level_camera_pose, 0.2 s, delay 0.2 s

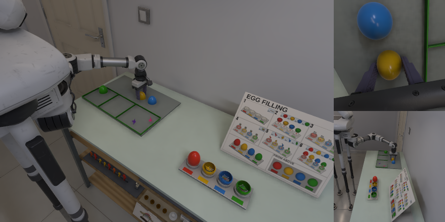R -124 736 1000, 0 100 0, -56 0 -83, 50. Base. Camera 761, 3 65 76, 100 -5 0
R469684500500600500444500417050 B500500500

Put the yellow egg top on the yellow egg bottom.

R469674500500600500444500417049
